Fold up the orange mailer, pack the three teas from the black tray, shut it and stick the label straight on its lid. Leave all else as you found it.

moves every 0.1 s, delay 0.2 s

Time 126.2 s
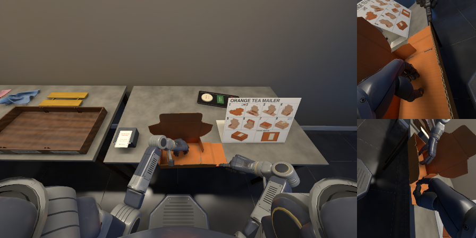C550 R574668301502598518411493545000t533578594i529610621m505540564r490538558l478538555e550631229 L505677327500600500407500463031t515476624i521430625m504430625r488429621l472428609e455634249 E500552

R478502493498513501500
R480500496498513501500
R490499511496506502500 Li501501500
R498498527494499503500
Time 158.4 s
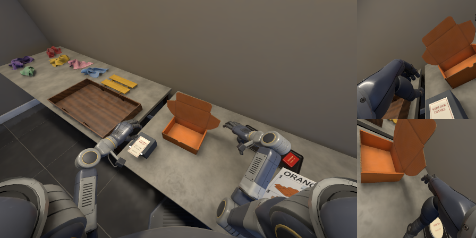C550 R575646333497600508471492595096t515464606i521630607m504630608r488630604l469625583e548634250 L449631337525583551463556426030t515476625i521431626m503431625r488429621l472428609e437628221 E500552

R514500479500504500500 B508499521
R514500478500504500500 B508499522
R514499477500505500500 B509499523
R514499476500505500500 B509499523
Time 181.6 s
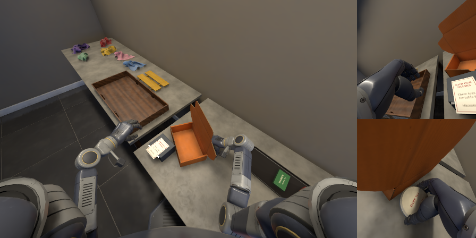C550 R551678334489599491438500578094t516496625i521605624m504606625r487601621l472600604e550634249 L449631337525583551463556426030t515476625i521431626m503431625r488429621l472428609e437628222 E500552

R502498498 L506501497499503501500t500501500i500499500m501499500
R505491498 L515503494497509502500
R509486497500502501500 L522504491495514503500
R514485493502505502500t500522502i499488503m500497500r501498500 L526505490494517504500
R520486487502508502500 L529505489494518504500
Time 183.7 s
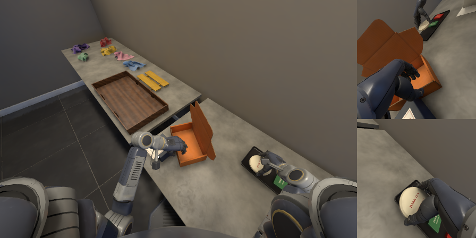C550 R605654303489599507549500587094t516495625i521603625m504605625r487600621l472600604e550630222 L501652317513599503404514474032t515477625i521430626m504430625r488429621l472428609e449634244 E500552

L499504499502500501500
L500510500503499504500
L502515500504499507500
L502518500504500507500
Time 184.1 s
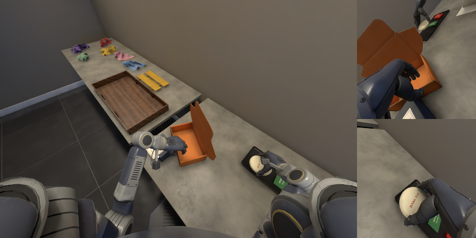C550 R605654303489599507549500587094t516495625i521603625m504605625r487600621l472600604e551630222 L501653317513599504404513474032t515477625i521430626m504430625r488429621l472428609e449634244 E500552

L501519499503500506500
L501519499502500505500
L501519499501499504500
L500517499501499503500
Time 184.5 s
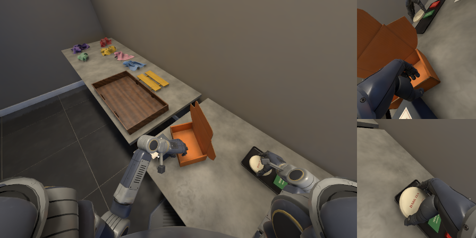C550 R605654303489599507549500587094t516495625i521603625m504605625r487600621l472600604e550630222 L501660318503600509404505474032t515477625i521430626m504430625r488429621l472428609e446634242 E500552

L500512499500500502500
L500505499
hold
hold
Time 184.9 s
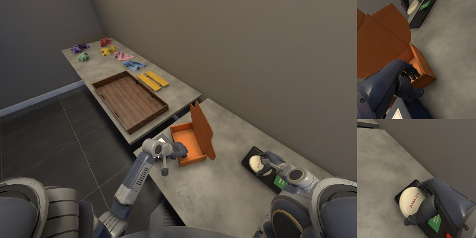C550 R605654303489599507549500587094t516495625i521603625m504605625r487600621l472600604e551630223 L502668318497599510404500473032t515477625i521430626m504430625r488429621l472428609e444634242 E500552

hold
hold
L499499499
hold
L499499499
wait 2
Lt500495500i500506500m500504500r500504500l500504500
Lt500494500m500505500r500505500l500505500
Lt500494500i500507500r500505500l500505500
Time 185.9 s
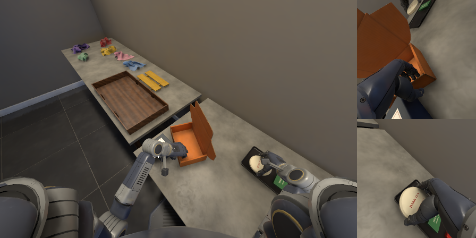C550 R605654303489599507549500587094t516495625i521603625m504605625r487600621l472600604e550630222 L502668318498599510404500473032t515476625i521430626m504430625r488430621l472428609e444634242 E500552

Lt500495500i500507500m500505500r500505500l500505500
Lt500495500i500506500m500505500r500505500l500505500
Rt500521502i498487503m501496501r501497501 Lt500495500i500507500m500505500r500505500l500505500
Lt500495500i500507500m500505500r500505500l500505500
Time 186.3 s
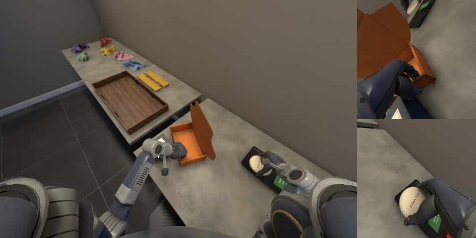C550 R605654303489599507549500587094t516495625i521603625m504605625r487600621l472600604e550630222 L502668318498599510404500473017t515469625i521439626m504436625r488436622l472434609e444634242 E500552

Lt500495500i500507500m500505500r500505500l500505500
Rr501495501 Lt499495500i500506499m500505500r500505500l500505500
Lt499495500m500505500r500505500l501506500
Lm500505500r500505500l501506500
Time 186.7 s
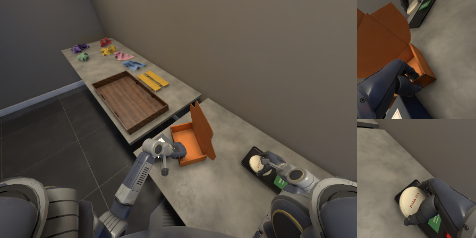C550 R605654303489599507549500587094t516495625i521603625m504605625r487600622l472600604e550630222 L502668318498599510404500473004t516464625i521446626m504442625r488442622l472441609e444634242 E500552

Lt500499499m500505500r500505500
Lt501493497i499505498m500500499r500507500l500505500
Lt501487495i499508497m500501498r500502499
Lt502482494i499509497m500501498r500503499
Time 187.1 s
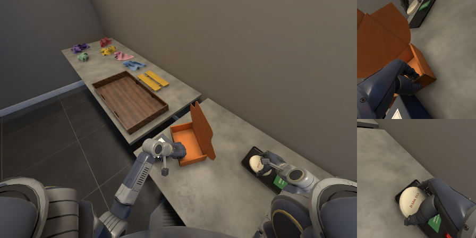C550 R605654303489599507549500587094t516495625i521603625m504605625r487599622l472600604e550630223 L502668318498599510404500473001t515463625i522447626m504447626r488447622l473447609e444634242 E500552

L500499499r501504498l501502499
L510499496500497500500r501503499
L522500492500494500500t501484494m500502499
L531500489501493500500
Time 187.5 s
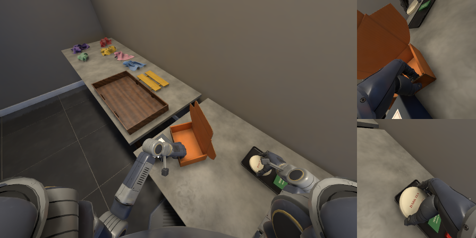C550 R605654303489599507549500587094t516495625i521603625m504605625r487599622l472600604e550630222 L502668318497599510404500473000t515461625i522448626m504447624r487448622l472449610e444634242 E500552

L534500488501493500500i499510496r500502499
L535500488500492500500
L534499488500492500500
L530499489500493500500
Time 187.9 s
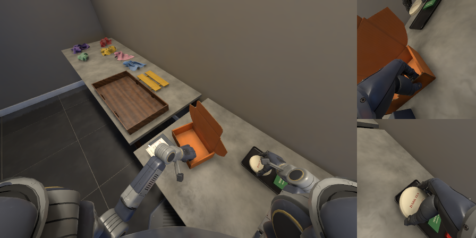C550 R605654303489599507549500587094t516495625i521603625m504605625r487599622l472600604e551630223 L514668314496599510407500464000t515461625i522447626m504447624r488449622l473450609e445634243 E500552

L525499491500494500500
L514500495
hold
hold
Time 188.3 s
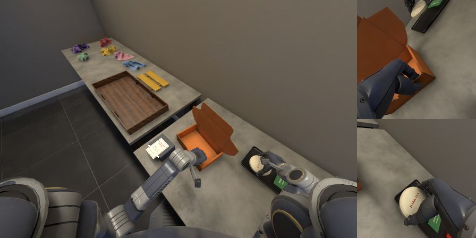C550 R605654303489599507549500587094t516495625i521603625m504605625r487599622l472600604e550630222 L528668309495599509411499454000t516461624i522447626m504447624r488449622l473450609e449634246 E500552

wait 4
L498500499
hold
hold
hold
L510500497500495500500
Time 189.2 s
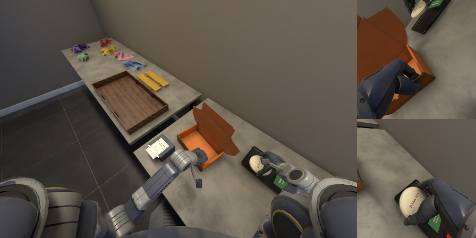C550 R605654303488599507549500587094t516495625i521603625m504605625r487599622l472600604e550630223 L528668309495599509411500454000t516461624i522447626m504447624r488449622l473450609e449634246 E500552

L522500495501490500500t500485495i498511496m500501500r500502499
L530500493501488499500e521499501
L531500493500487499500
L529500492500488500500
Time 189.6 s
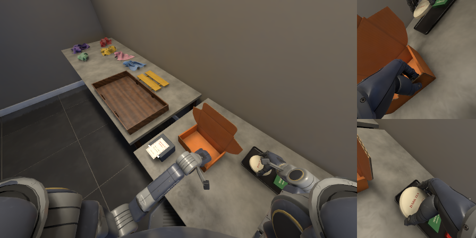C550 R605654303489599507549500587094t516495625i521603625m504605625r487599622l472600604e551630223 L534668309494599509416500445000t515461625i522448626m504447624r487449622l473450609e452634247 E500552

L524500494500489500500
Rt499520502i499486503r501496500 L514500496
L504500498500498500500
hold
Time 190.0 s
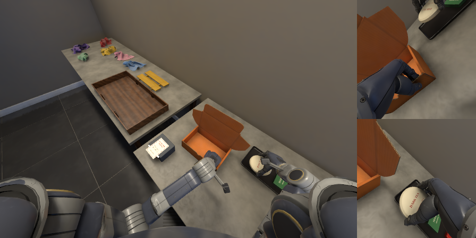C550 R605654303489599507549500587094t516495625i521603625m504605625r487599622l472600604e550630223 L545668306493599507427500432000t515461625i521448626m504447624r487449622l473450609e462633247 E500552

hold
Lt500488496i499508497
Lt500496499i500503499r500501500
Lt500501500i500499500m500499500r500499500l500499500
Lt500502500i500498500m500497500r500498500l499498500
Lt500503500i500496500m500496500r500496500l500496500
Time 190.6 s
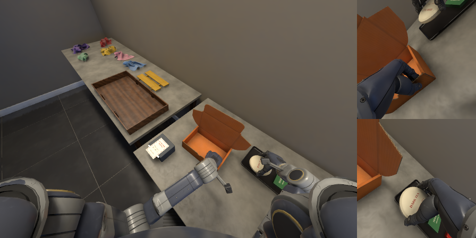C550 R605654303488599507549500587094t516495625i521603625m504604625r487599622l472600604e550630223 L546668306493599507427500432000t515462625i522447626m504447624r487449622l473450609e464633247 E500552

Lt500504500i500496500m500495500r500495500l500495500
Lt500511499i500484500m500488500r500487500l500484500
Lt500512500i500485500m500487501r500484500
Li499489499
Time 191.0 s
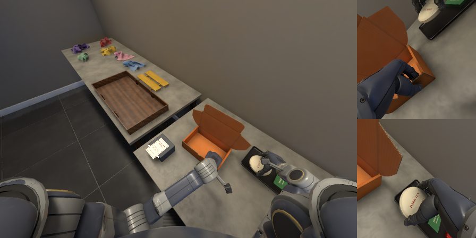C550 R605654303488599507549500587094t516495625i521603625m504604625r487599622l472600604e550630223 L546668306493599507427500432008t515466625i522443626m504443624r487444622l473445609e463633247 E500552

Lt500504500i499497499l500492500
hold
hold
hold
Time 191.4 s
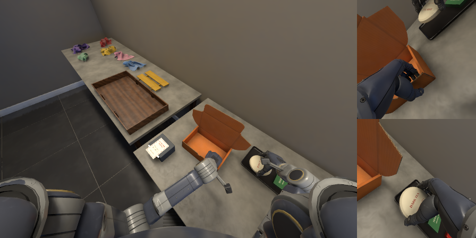C550 R605654303488599507549500587094t516495625i521603625m504604625r487599622l472600604e550630223 L546668306493599507427500432030t515476625i521430625m504431625r487430622l472430609e463633247 E500552

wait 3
L499498499
L499494499
R496499498500498500500 L499487499
R482497489502491503500 L499479500
R466495479503482506500 L499473499
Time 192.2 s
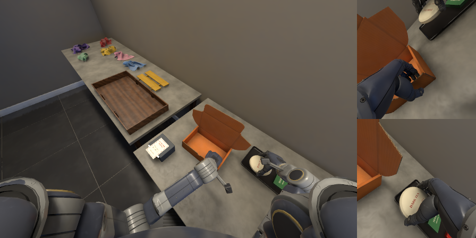C550 R605654303488599507549500587094t516495625i521603625m504604625r487599622l472600604e550630223 L546667306493599507427500432030t515476625i521431625m504431625r487430622l472428609e464632247 E500552

R453493473503474507500 L499471498
R445492474504469508500 L497472499
R448491485504470507500 L491475502501500499500
R455490498503474505500 L483479505501500497500
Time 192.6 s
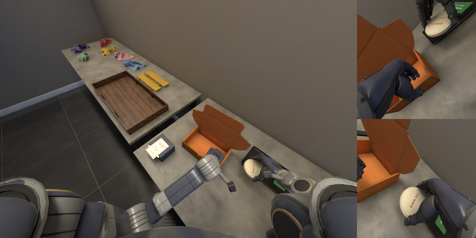C550 R592653296480598506526499597094t515495625i521603625m504604625r487599622l472600604e549624211 L546657306493599507427500431030t515476625i521431625m504431625r487430622l472428609e467632248 E500552

R458491509502477503500 L470481511501501495500
R460492516502479502500 L458480515502501493500
R463492523502480500500 L447481517503501491500
R466493529501482498500 L440482519504501490500
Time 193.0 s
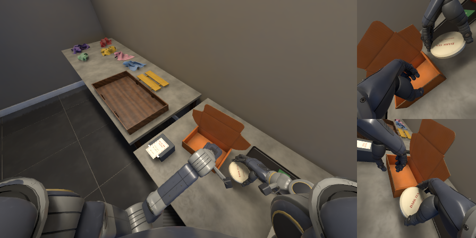C550 R571649294472596501486495599094t515495625i521603625m504604625r487599622l472600604e553621206 L539647309497600509427504432030t515476625i521431625m504431625r487430622l472428609e464632248 E500552

R466495532501484496500 L436484521504501490500
R466497535502485495500 L435485521505500490500
R465502540502486493500 L437487519505500491500e467495482
R464505544502487491500t501520502m500497500r501497501 L441490517505500492500e475495482
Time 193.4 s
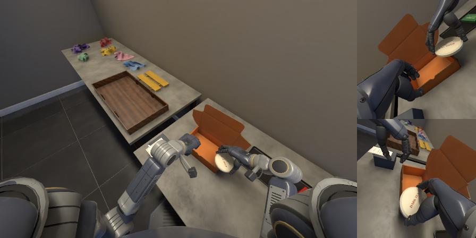C550 R556647306475597495459494591094t515495625i521603625m504604625r487599622l472600604e559628219 L515639317512598514427518434030t515476625i521431625m504431625r487430622l472428609e446634244 E500552

R468506541502489491500 L444492516506498493500
R476506532502492492500 L445494515507494493500
R488503517502496495500 L445495513508491493500
R497500505 L445495511509488494500
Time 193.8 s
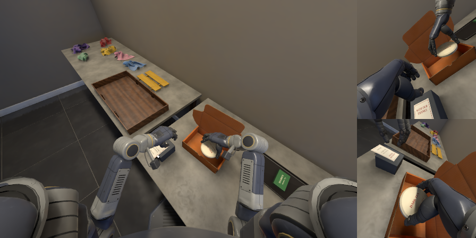C550 R542649324488599493441499581094t516495625i521603625m504605625r487600622l472600604e553634241 L489634326523595523432533435030t515476625i521431625m504431625r487430622l472428609e435632236 E500552

L447495511509485494500
R501499498 L449496511508484494500
L454498511507486495500e497493484
L462499509506489496500e499495490
